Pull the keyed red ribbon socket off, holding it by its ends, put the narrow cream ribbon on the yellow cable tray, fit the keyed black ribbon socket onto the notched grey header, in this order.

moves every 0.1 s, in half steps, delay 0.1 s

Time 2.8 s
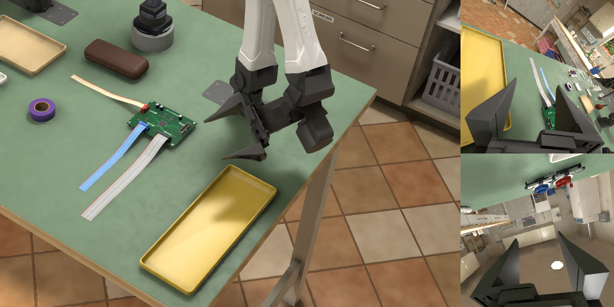C546 R362752580460530413590493456075 L512753505412532464452452574075

hold
L493500505493506497500
L480502513485516492494
L466502526473530484500
L453504538462542478496
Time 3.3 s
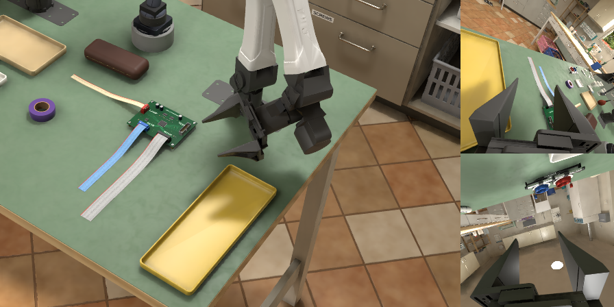C546 R362752580460530413590493456075 L509753507411533469457462582069

L446504545454552475500
L443506549449556473496
L445506551448556476500
L449506552448556478495
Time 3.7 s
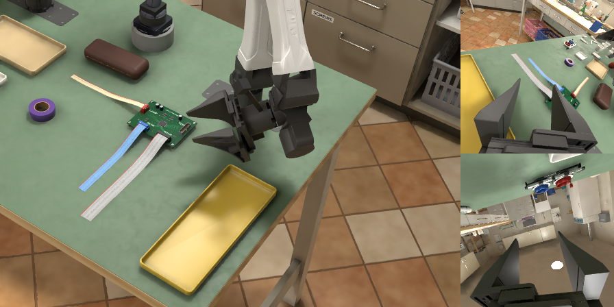C546 R362752580460530413590493456075 L499754516410542488485496599061

L455508551446558480500
L460506553446560480496
L466506554445560484500
L472506553445560486496
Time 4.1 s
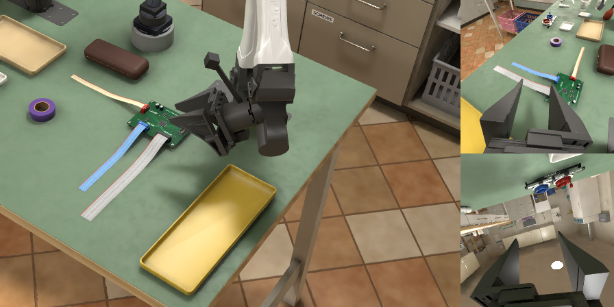C546 R362752580460530413590493456075 L491755526414551506524529593052

L476508552446562490500
L480508552446562492495
L483510549446562494500
L487510549447562496496
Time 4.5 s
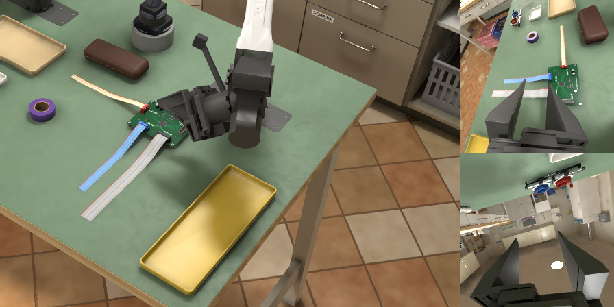C546 R362752580460530413590493456075 L487756534421559517554552566043

L491510544449564498500
L492510540449564500496
L495510535450564502500
L497512533450564504496
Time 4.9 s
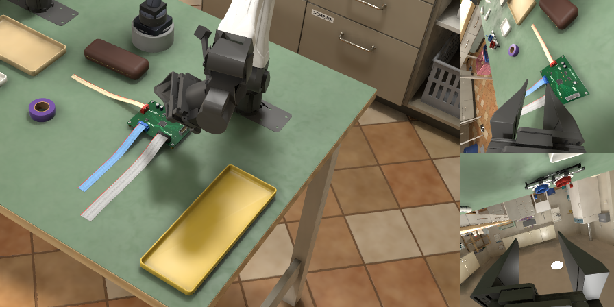C546 R362752580460530413590493456075 L485758542431567526572567519035

L498512529450566506500
L498510527452566505500
L497510523453566507500
L497510519453566509500
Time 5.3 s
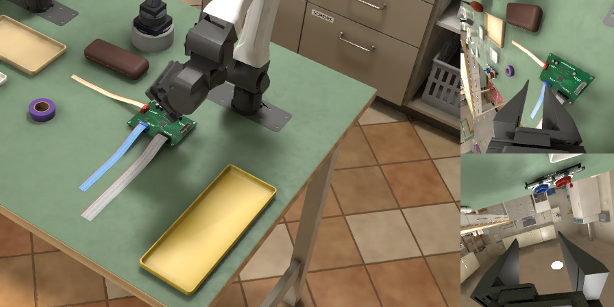C546 R362752580460530413590493456075 L484760548442575531564566461031

L496510515453566511500
L494510513453568511500
L490510512455568513500
L487510510456566515500
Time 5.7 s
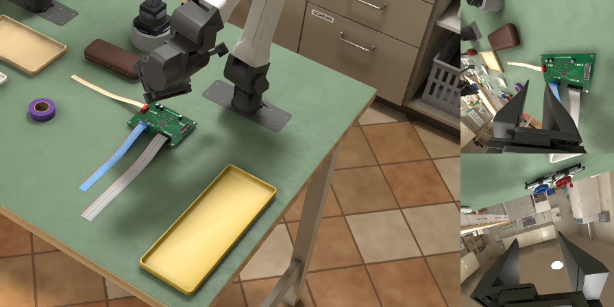C546 R362752580460530413590493456075 L483762550450580532533552421031

L485510510456566515500
L483512511458568517500
L481512511458568517500
L477512510458570517500
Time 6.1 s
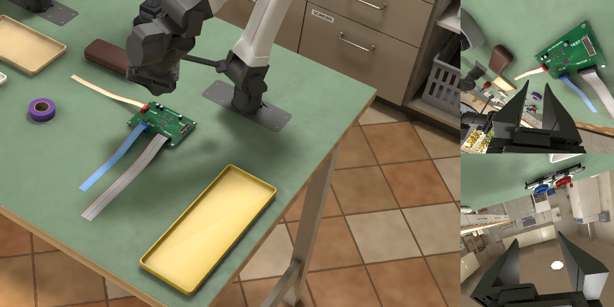C546 R362752580460530413590493456075 L480763552454584530496532405031

L477516508460566516500
L477524508464560516500
L483530507474546512500
L488534504483528509500
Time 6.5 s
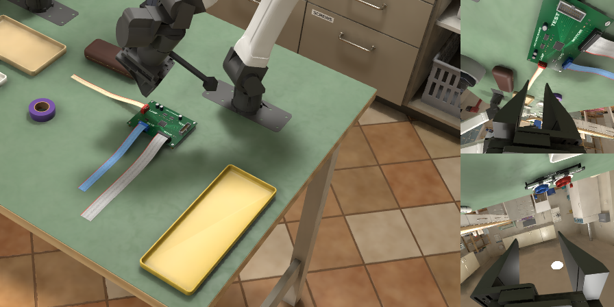C546 R362752580460530413590493456075 L476767554457586527456506411031

L494530501491514505500
L498520500
hold
hold
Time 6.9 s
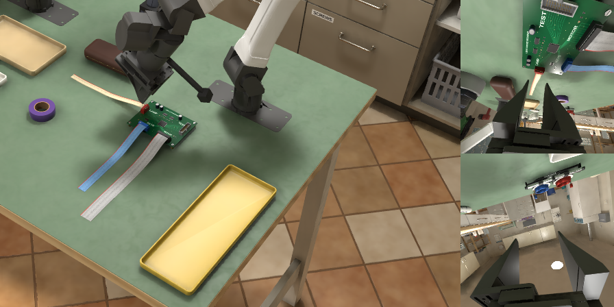C546 R362752580460530413590493456075 L475772554457586526448500415031

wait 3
L496510501500500500500
L492518503502500502500
L490522504
L492520503502498502500
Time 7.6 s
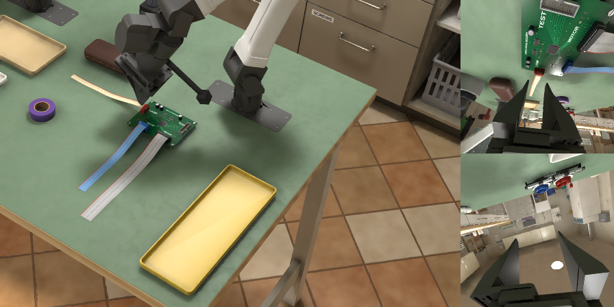C546 R362752580460530413590493456075 L475773555457586527448501415031

L494518503
L498514502
L498510500500500502500
hold
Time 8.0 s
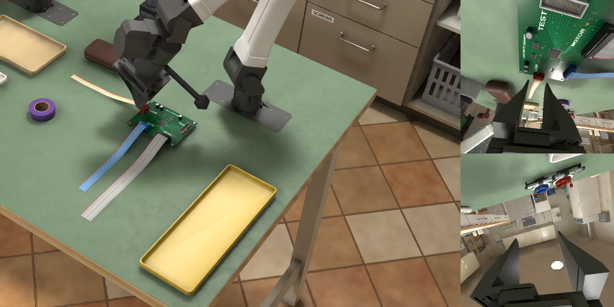C546 R362752580460530413590493456075 L474777555456586527448501414031

hold
hold
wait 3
L500500502500500500469
hold
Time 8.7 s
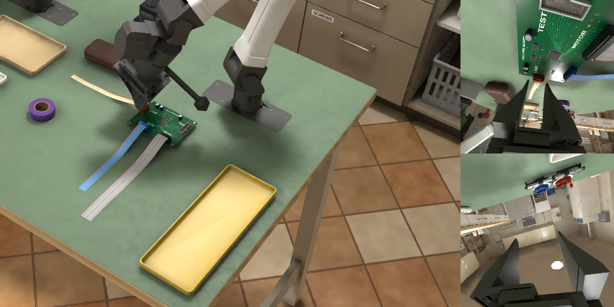C546 R362752580460530413590493456075 L474777555456585527448501414031

hold
L500500500
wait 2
L500494502
L500490502
L500482502
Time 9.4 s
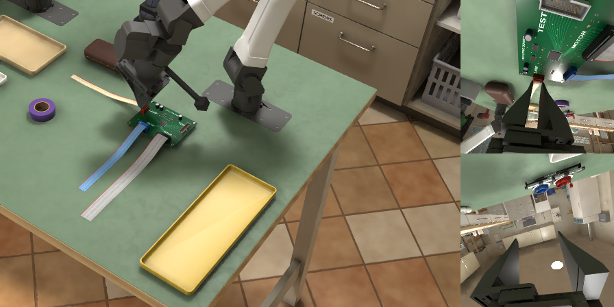C546 R362752580460530413590493456075 L474777555456586527448500414016

L500474502
L500458502
L502446502502498500500
L502426498502494500500
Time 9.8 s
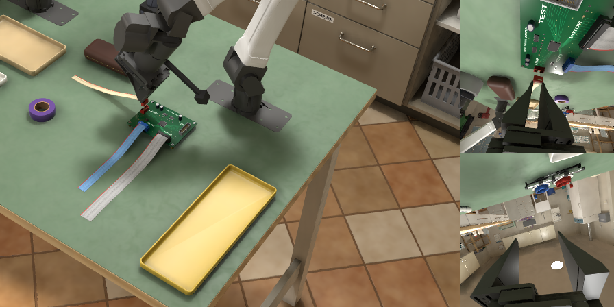C546 R362752580460530413590493456075 L474770555455585527449500414016

L501408494502488500500
L504396487502480502500
L511394478502474502500
L515392467503468504500
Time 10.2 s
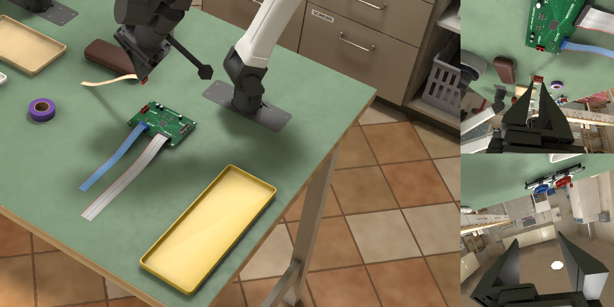C546 R362752580460530413590493456075 L474754553453585524456501410016

L518394457503462506500
L524398444503458508500
L527402429503456508500
L530418418501456508500
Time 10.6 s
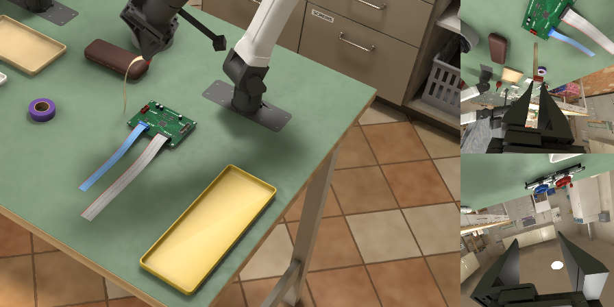C546 R362752580460530413590493456075 L477735544445582512479501402016

L531438410501456508500
L537462399501456508500
L541480388501456508500
L544492380499456506500
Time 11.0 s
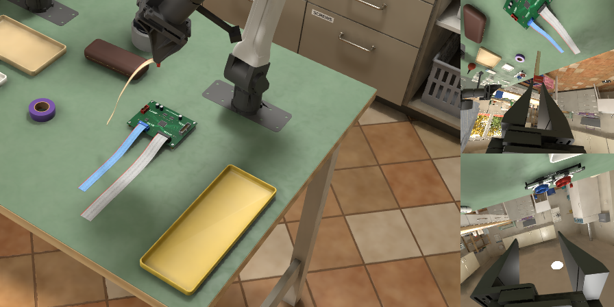C546 R362752580460530413590493456075 L483724526439579496508501400016

L545496374499456504500
L547498369500456502500
L549500371500458502500
L546500380500458502500
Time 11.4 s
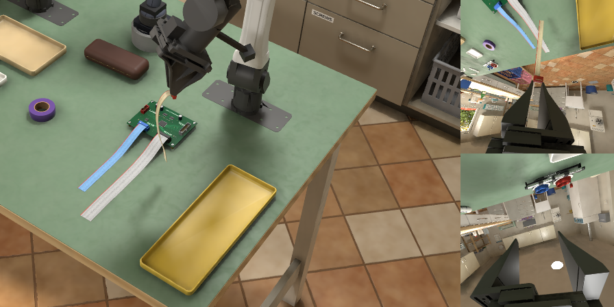C546 R362752580460530413590493456075 L492724503441578478536501407016

L545500388500456500500
L541502401500456500500
L535504414500456500500
L529512425500458500500
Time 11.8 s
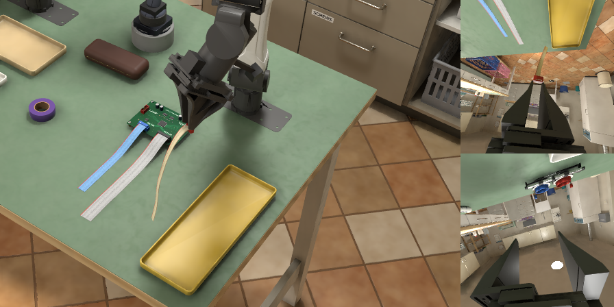C546 R362752580460530413590493456075 L500724482449578463560501420016

L524520434500458500500
L520526448502464500500
L516532461504468499500
L517538479506476497500
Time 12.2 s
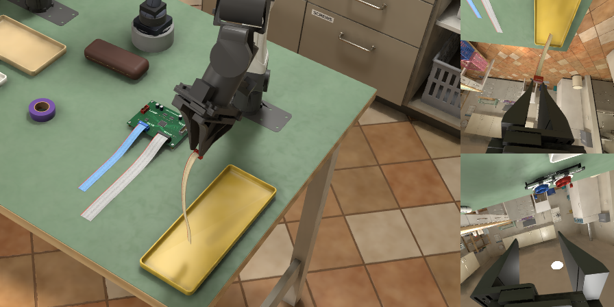C546 R362752580460530413590493456075 L504728471460578452578501438016

L520544499507482495500
L528548524509488493500
L536546547509494493500
L539542559509498495500
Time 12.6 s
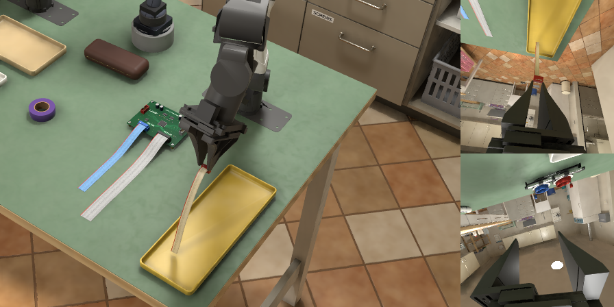C546 R362752580460530413590493456075 L509736472469582452585501447016

L540538563509500495500
L532530552507500495500
L526522538
L516512522
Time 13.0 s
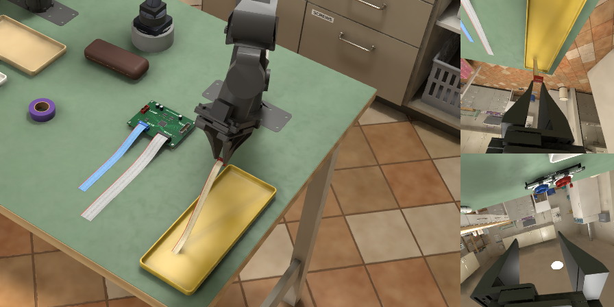C546 R362752580460530413590493456075 L516743484472586457585501447016

hold
L502500502500500500500
L500500500
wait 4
L505514509
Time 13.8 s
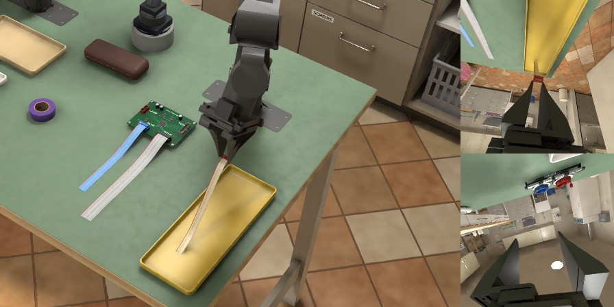C546 R362752580460530413590493456075 L517744485472586457585501447016

L511532521
L519554533
L525568541
L527578544
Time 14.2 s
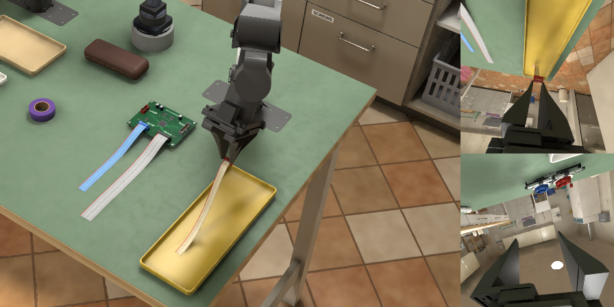C546 R362752580460530413590493456075 L520751490472586457585501447016

L525578541498498500500
L519578533
L516576526
L511568519
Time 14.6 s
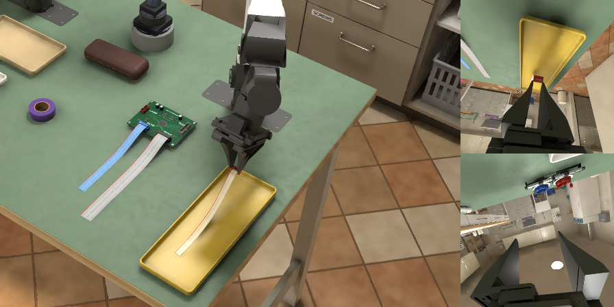C546 R362752580460530413590493456075 L523764496472586457585501448016

L510558511
L505544505
L503534504
L502528502
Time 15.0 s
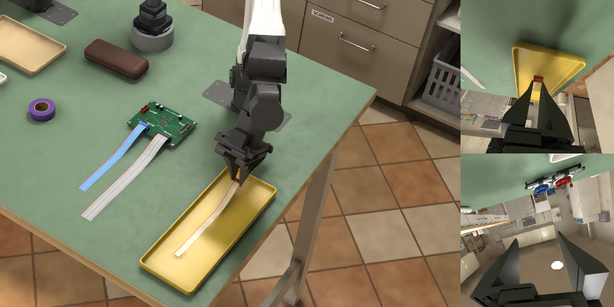C546 R362752580460530413590493456075 L525775499472586457585501448016

L502524500
L502516500
L500508500
hold
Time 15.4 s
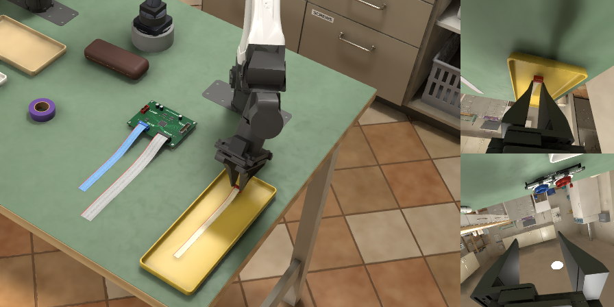C546 R362752580460530413590493456075 L526779499473586457585501448016

hold
L500500498500500500516
hold
hold
